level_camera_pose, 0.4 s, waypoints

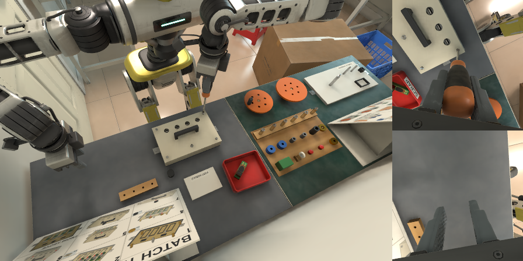R -308 538 191, 0 100 0, -40 0 91, 32. L 56 442 399, 1 100 0, 29 0 96, 29. Base. Camera 1451, 4 88 48, 100 -5 0
R423635298500600500460500591032 L514611350501600500529500596029 B500500500

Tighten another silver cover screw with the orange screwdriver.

L514610350501600500438500578001
